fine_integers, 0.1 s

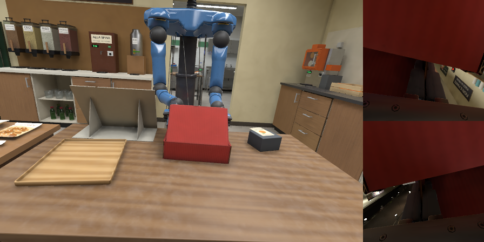R 650 -93 120, 96 -12 -24, 14 99 7, 7. L 666 161 119, 97 -1 -24, -1 100 -7, 7. Base. Camera 1473 -68 424, -95 3 -32, 1 100 6
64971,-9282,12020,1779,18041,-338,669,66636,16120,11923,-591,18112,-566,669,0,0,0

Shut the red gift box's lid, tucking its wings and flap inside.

64889,-9286,11954,1801,18062,-401,0,66600,16065,11893,-623,18157,-605,2170,-10,0,0
